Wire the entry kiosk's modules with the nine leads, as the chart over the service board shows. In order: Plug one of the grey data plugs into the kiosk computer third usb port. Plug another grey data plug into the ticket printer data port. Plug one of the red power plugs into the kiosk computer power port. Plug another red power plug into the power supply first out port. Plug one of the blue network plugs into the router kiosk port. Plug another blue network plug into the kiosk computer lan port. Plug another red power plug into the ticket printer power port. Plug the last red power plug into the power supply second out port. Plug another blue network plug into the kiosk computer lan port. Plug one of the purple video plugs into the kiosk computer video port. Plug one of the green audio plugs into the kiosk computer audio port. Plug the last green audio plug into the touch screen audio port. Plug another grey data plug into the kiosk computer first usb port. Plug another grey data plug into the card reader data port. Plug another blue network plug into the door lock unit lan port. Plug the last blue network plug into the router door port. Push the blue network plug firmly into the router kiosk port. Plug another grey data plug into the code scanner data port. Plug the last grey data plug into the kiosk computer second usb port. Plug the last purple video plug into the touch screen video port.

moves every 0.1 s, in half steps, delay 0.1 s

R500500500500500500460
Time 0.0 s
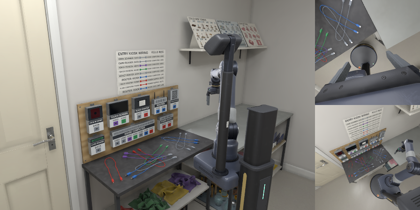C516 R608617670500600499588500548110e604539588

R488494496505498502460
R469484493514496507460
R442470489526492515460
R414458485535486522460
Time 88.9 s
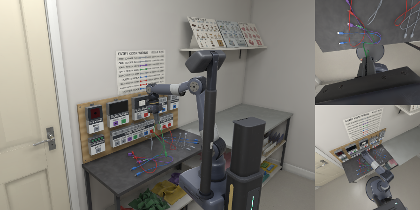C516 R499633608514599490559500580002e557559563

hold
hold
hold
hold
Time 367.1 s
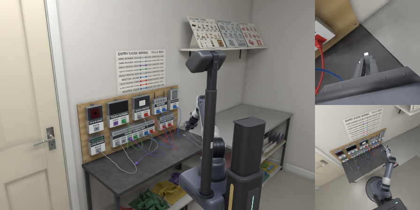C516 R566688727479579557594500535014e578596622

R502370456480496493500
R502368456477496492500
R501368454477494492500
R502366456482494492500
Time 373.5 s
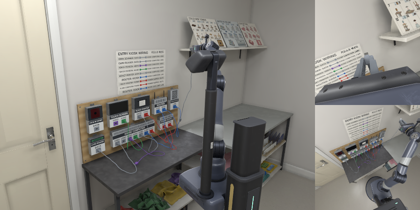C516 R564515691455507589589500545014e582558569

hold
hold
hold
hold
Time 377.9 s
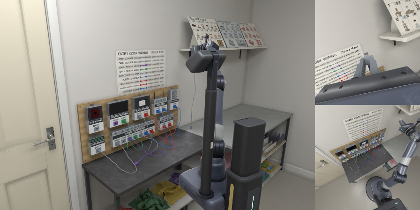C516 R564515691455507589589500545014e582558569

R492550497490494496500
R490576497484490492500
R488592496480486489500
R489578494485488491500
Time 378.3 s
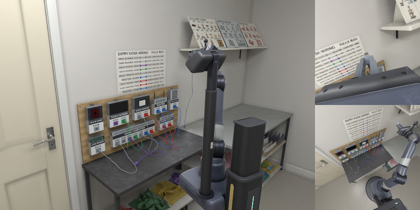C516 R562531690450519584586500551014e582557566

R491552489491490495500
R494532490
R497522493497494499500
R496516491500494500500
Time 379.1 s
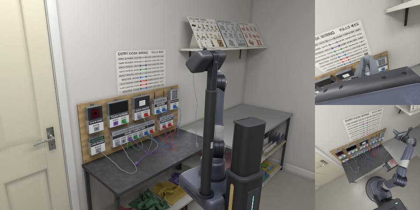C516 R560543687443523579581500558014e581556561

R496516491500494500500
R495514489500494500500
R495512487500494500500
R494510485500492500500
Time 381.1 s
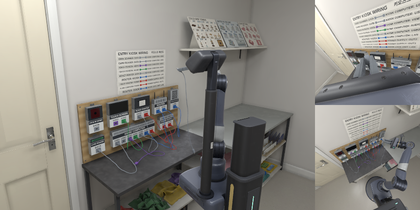C516 R534550647405524518519500598014e580555555

R431502416500450500500
R431502416500448500500
R431502416500448500500
R429502415500452500500
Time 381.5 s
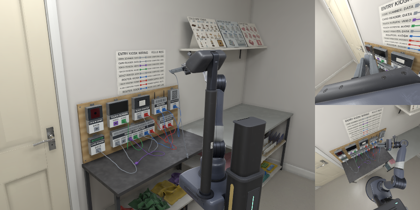C516 R519550629405524482481500598014e578556558

R427502415500456500500
R426502418499462498500
R424502419499470498500
R423502421500478500500
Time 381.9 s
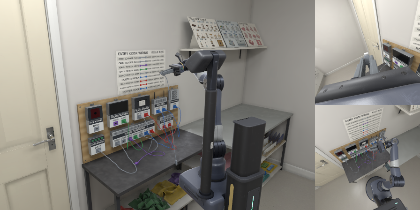C516 R502551612413524456455500589014e575556558

R421502422500484500500
R422502424500486500500
R420502425500488500500
R418510432500492500500
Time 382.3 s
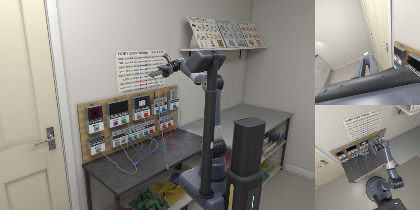C516 R485551595419524447445500583014e573555555

R416520437501496497500
R416538452504504494500
R417556471505516491500
R422572489506526489500
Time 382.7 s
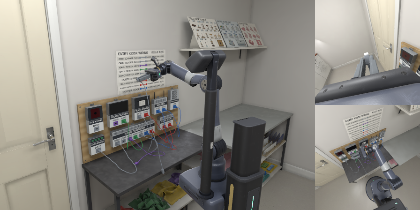C516 R466559585419529449447500585014e571555554

R425584500507532486500
R424592509507536484500
R424598514508542482500
R422602515507548480500
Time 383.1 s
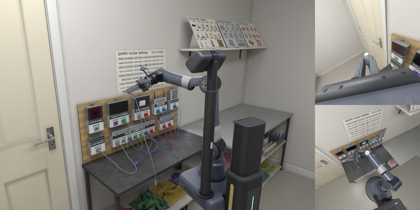C516 R450579586413541473470500596014e569556552

R424602514504550479500
R430596513502552478500
R436592513500554478500
R440582511499552481500
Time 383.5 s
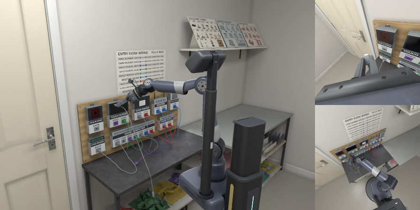C516 R434600589417556506507500600014e561557553

R441580509497550482500
R443584513495550483500
R440592518493554483500
R439598525494552485500
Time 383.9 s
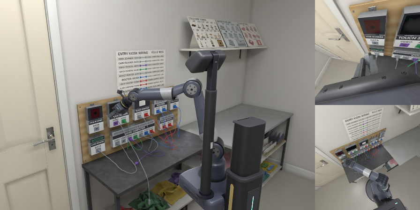C516 R421619592433567533544500590014e541563554

R442602532492548486500
R445600544491540489500
R443588551493532492500
R449562551494520496500
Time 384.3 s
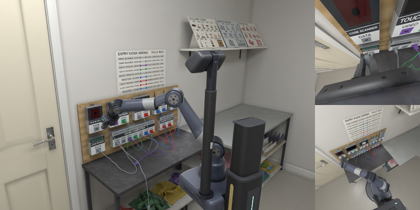C516 R408640601452575546569500572014e518579557

R461532542497510499500
R478508526
hold
R501496502
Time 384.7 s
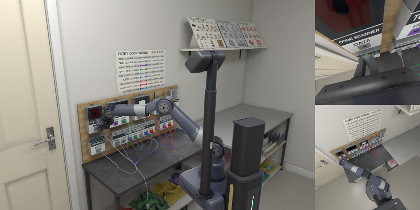C516 R402645607455576547572500569014e511588561

hold
hold
hold
hold
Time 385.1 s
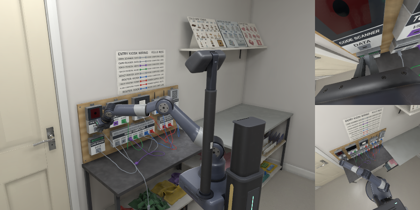C516 R402645607455576547572500569014e511588561

hold
hold
hold
R504496498
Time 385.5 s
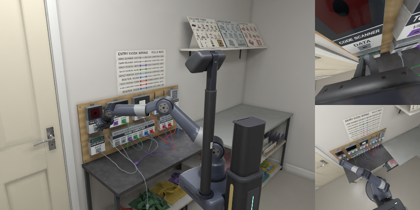C516 R402645607455576547572500569014e511588561

hold
hold
hold
hold
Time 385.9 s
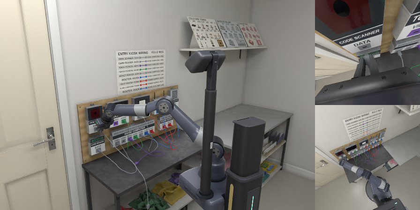C516 R402645607455576547572500569014e511587561

hold
hold
R501496502
R498496505
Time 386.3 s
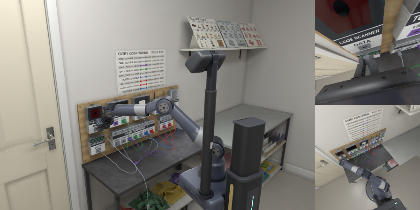C516 R402645607455576547572500569014e511587561

R495496509
R495496509
R494496507500500500500
R494496507
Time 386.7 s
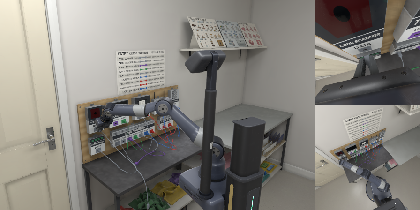C516 R401644609455576547572500569014e509590562

R495496509
R495496509
R494498507
R494498507
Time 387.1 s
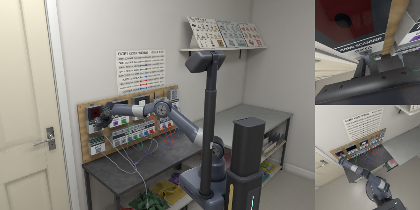C516 R399644611455576547572500569014e507592563

R495500509
R494500511
R490500513
R488500513
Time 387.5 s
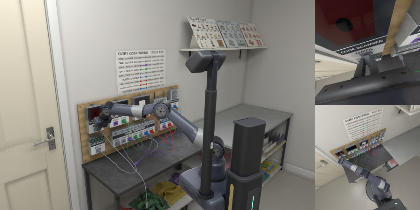C516 R398644612456576547572499569014e506594563

R487500516501500502500
R487500516
R487500516
R482500520
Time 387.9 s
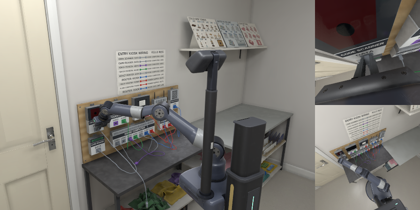C516 R397644612457578546573499569014e504597564

R499500503500500500500
R499500503502500504500
hold
R500500504
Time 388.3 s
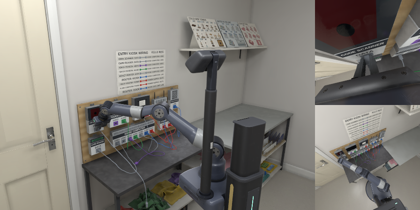C516 R397644612457577547573499568014e505596564

hold
hold
R501500502502498504500
R504500500
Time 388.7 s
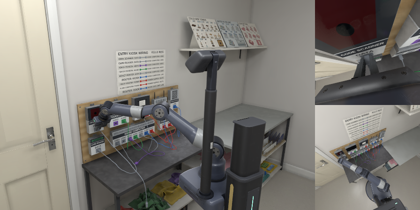C516 R397644612456577547573500569014e505595564

hold
R504500498
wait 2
R504500498500500500511
hold
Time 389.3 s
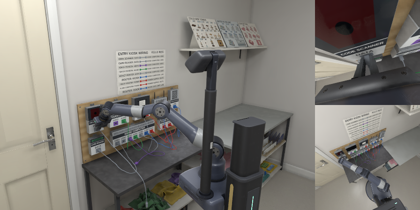C516 R398644612455576547572500569018e506594564

hold
hold
hold
hold
R518492486
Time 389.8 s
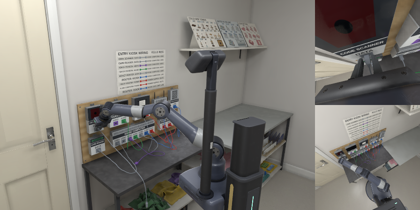C516 R398644612455576547572500569025e506594564

R535486469
R555478445500500500500
R569480426497502497500
R581486417493502494500
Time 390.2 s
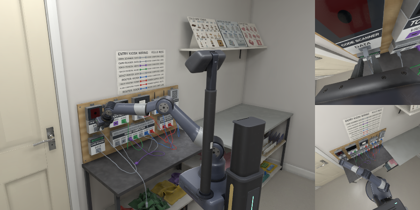C516 R406642603455576547572500569025e516581558

R588496413492502490500
R591508416488502487500
R594518418486502486500
R596538428482502483500
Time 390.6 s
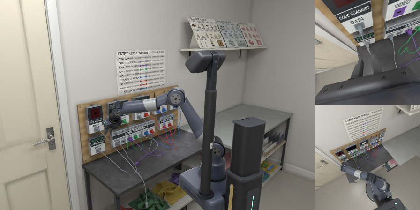C516 R424642585461582542573500568025e530569550

R596556439480504482500
R594574455479504480500
R590582466479504480500
R589588470476504479500
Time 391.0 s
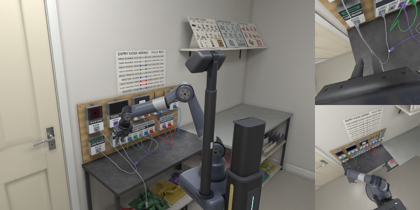C516 R444655573473591531575500566025e537565549

R588588473476504479500
R585592476476504479500
R579594477477502481500
R563598479477502481500
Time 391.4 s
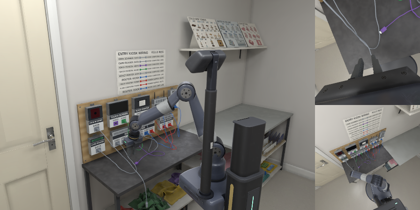C516 R463675567487598515577500564025e536566550

R547598483480504482500
R529582491483502485500
R514554497490502491500
R506526500494502496500
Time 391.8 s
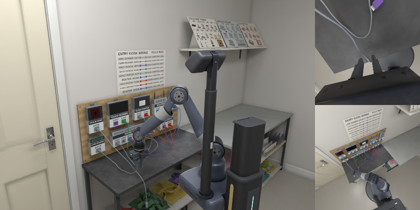C516 R471694564499600502578500563025e527572554

R502506499
hold
hold
hold
hold
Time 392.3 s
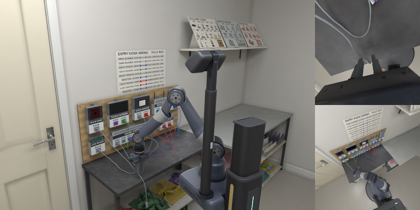C516 R472696563500600500578500562025e526572554

hold
R497514497
R491528493501498502500
R491538493
R497540497500500500500
R500530500
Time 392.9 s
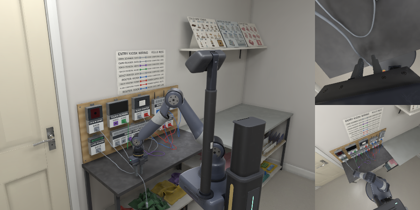C516 R470702562500600500578500563025e520577554

R502518499
hold
R503502501
R503500501500500500474
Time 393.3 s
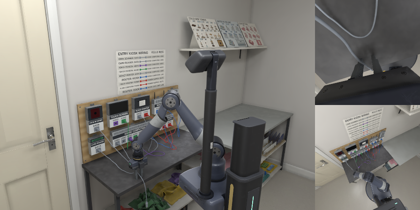C516 R470706562500600500578500563025e519578554

hold
R500500500
hold
hold
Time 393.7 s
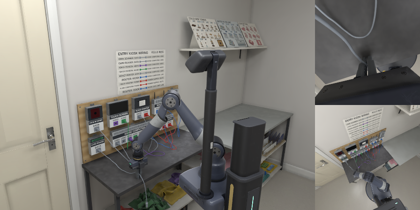C516 R470706562500600500578500563002e519578555

hold
hold
hold
R502476499499500503500
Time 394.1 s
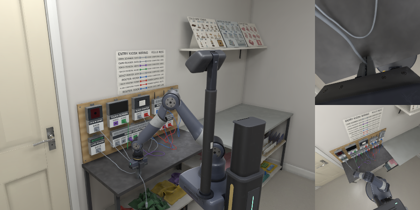C516 R470706562500600500578499563002e519578554

R502452499
R503428501
R503414503500498500500
R506406504500494500500
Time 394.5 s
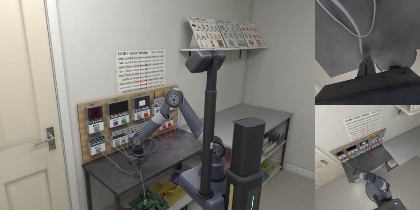C516 R470695562499600500578501563002e528571553

R507408506500490500500
R507408508500488500500
R509408511499486498500
R513412516499480498500
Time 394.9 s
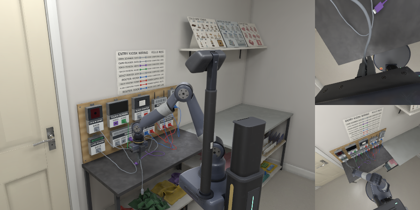C516 R471674564499600500573501568002e540564552

R515418520502472499500
R518438527502464499500
R518462534500456500500
R518484538500454500500
